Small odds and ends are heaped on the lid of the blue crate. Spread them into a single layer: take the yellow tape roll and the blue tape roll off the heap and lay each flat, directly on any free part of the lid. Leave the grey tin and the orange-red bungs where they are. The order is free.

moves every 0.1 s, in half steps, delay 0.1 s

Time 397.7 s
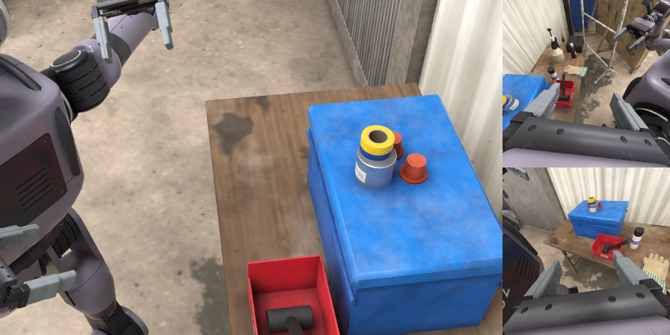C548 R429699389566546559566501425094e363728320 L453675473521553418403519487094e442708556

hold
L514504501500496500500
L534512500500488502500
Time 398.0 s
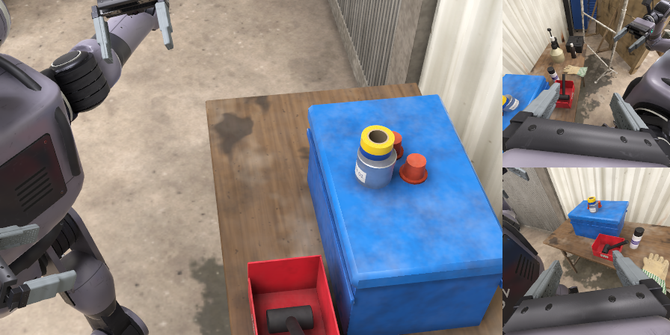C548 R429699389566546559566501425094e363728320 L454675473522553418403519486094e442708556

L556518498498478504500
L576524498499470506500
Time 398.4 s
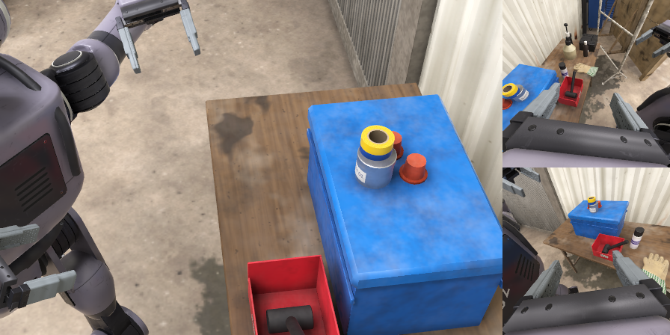C548 R429699389566546559566501425094e363728320 L465679473532553422405516472094e438708557

L591528501497462506500
L589528503498462504500e502482500
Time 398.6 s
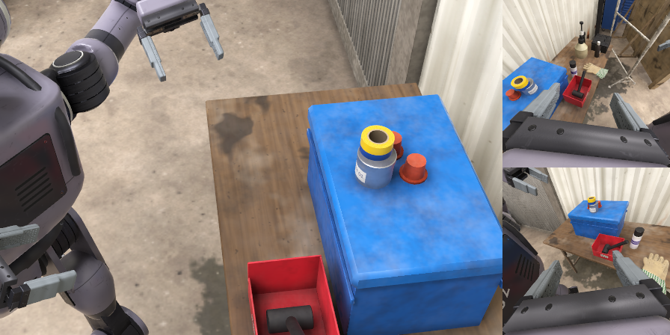C548 R429699389566546559566501425094e363728320 L478683473543554428411512456094e435707558

L591528503499462506500
L589528503499464506500
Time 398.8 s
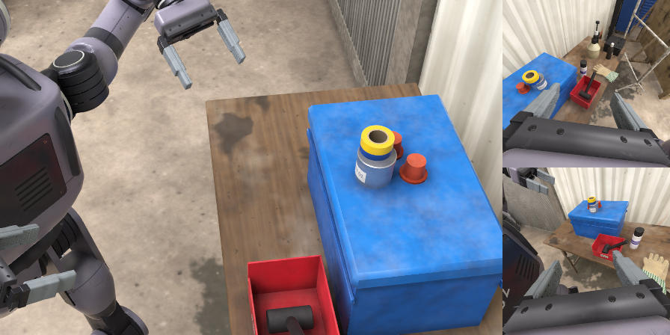C548 R429699389566546559566501425094e363728320 L485685473550554433416511447094e435705558

L589530503499462506500
L587530503497462506500
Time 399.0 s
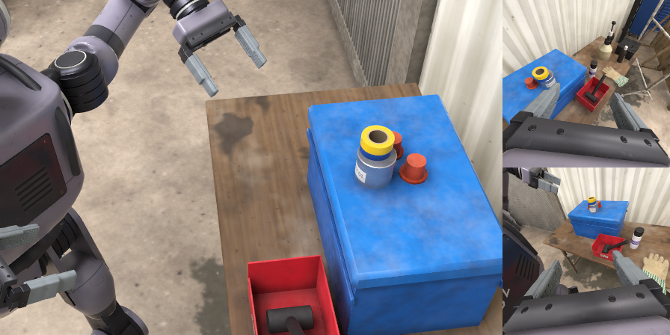C548 R429699389566546559566501425094e363728320 L495689474557556440424509436094e437702558

L587530503496462504500
L587530503498462504500
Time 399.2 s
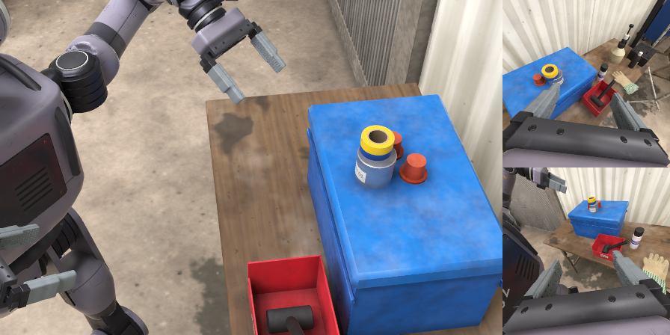C548 R429699389566546559566501425094e363728320 L507693474565557450436506423094e441699557

L587530503499464506500
L589532503499462506500
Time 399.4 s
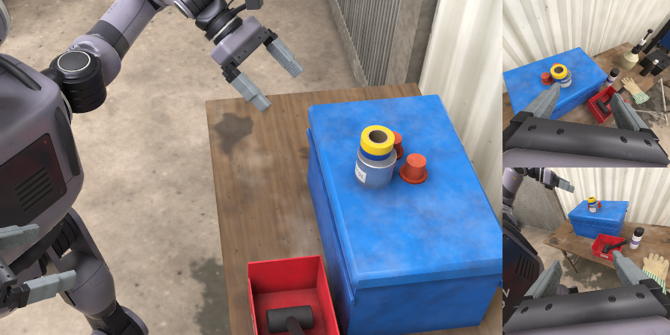C548 R429699389566546559566501425094e363728320 L516697474570558459447505415094e446696555

L587534505499462506500
L585538503497462506500
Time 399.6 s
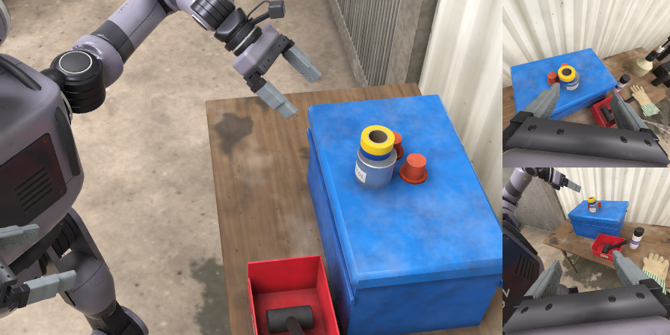C548 R429699389566546559566501425094e363728320 L526700475574560469459503409094e453695552

L581540504497464506500
L577540502498466504500
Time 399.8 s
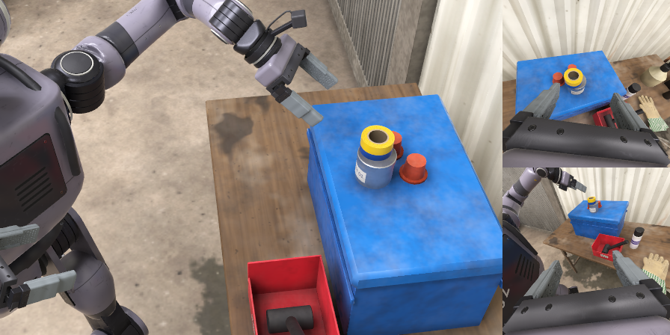C548 R429699389566546559566501425094e363728320 L535705475576562479472501404094e461696548

L562536502498470504500
L544530501498478504500
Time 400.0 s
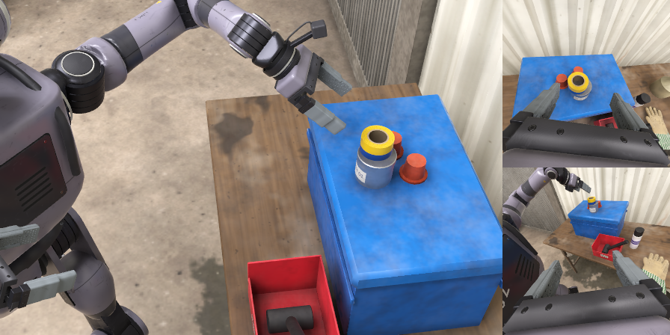C548 R429699389566546559566501425094e363728320 L543709475577563488484500401094e467697543

L524518502500486502500
hold
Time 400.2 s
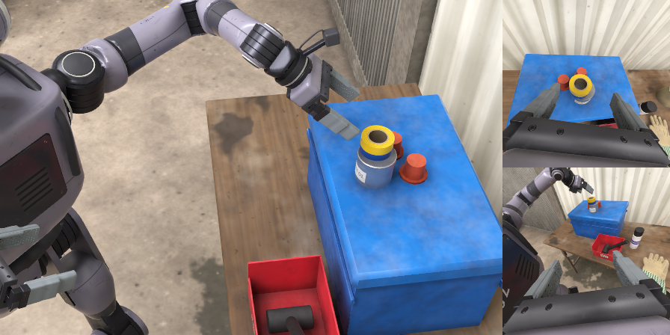C548 R429699389566546559566501425094e363728320 L547712476576564493491500400094e471699540

L502502500
hold
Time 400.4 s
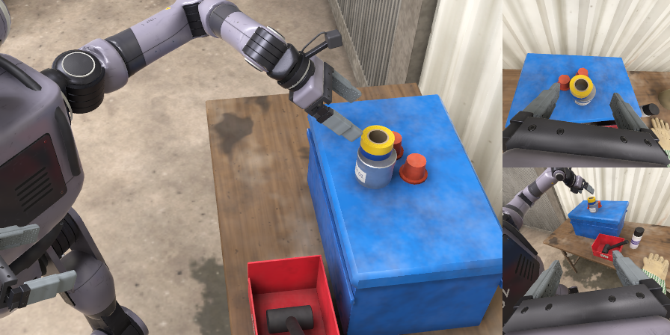C548 R429699389566546559566501425094e363728320 L548713476577564494493500400094e472699539

hold
L506506501
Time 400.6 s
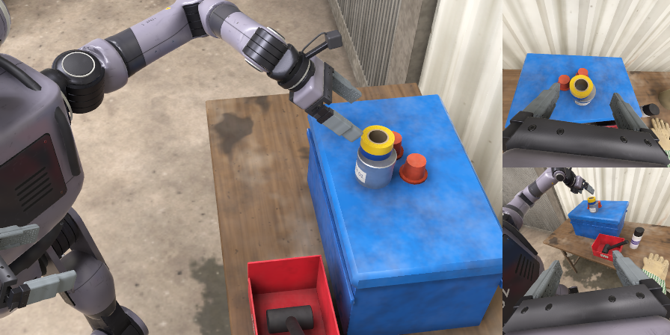C548 R429699389566546559566501425094e363728320 L548713476577564494493500400094e472700539

L517518504
L529534507500498500500
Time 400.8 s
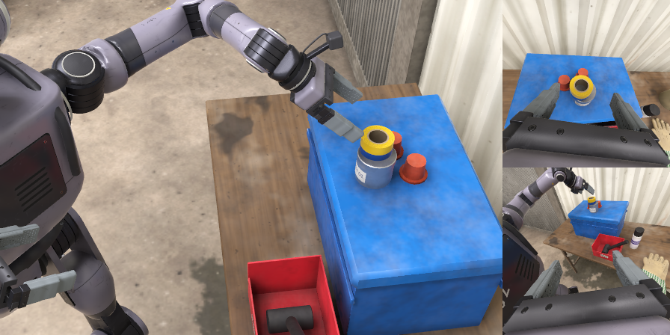C548 R429699389566546559566501425094e363728320 L549714476577564494492500400094e472700539

L541546508500496500500
L543546506
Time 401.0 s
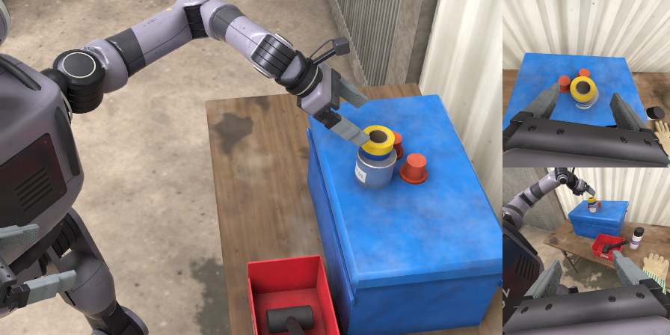C548 R429699389566546559566501425094e363728320 L552718477577564495494500400094e473700538

L541540504
L532530501
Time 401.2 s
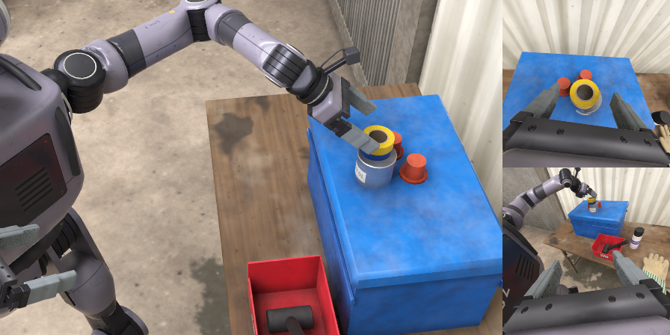C548 R429699389566546559566501425094e363728320 L556722477577564496494500400094e474701537

L522520500
L512510499
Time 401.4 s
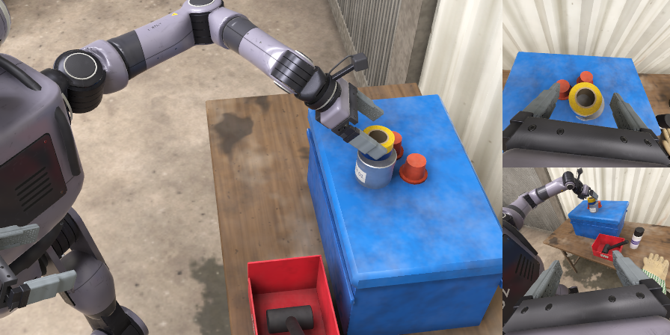C548 R429699389566546559566501425094e363728320 L560726477577564496494500400094e475702536

hold
L500500500
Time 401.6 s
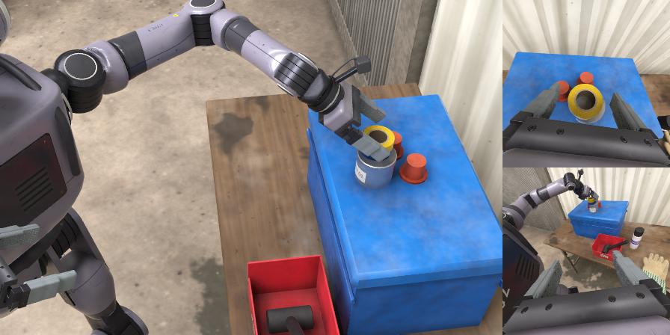C548 R429699389566546559566501425094e363728320 L562727477577564496494500400094e475702536

L500500500500498500460
L500500500500498500460
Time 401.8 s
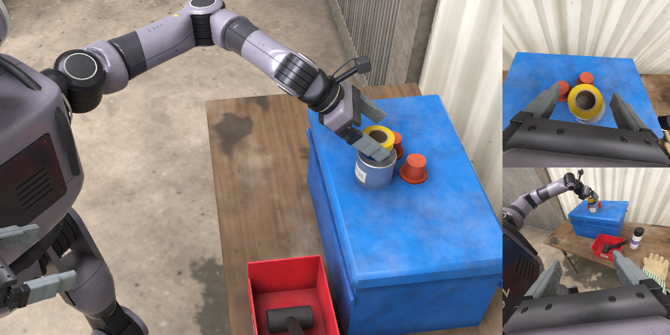C548 R429699389566546559566501425094e363728320 L561727477577564496494500400094e475703535

L500500500498500500460
hold
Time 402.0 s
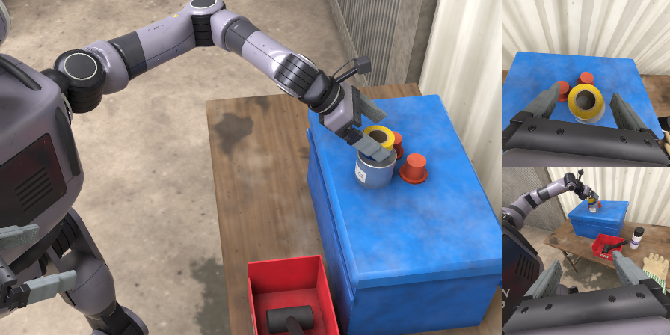C548 R429699389566546559566501425094e363728320 L562727477577564496495501400094e476703535

L500500500500500500460
L500500500502500500490
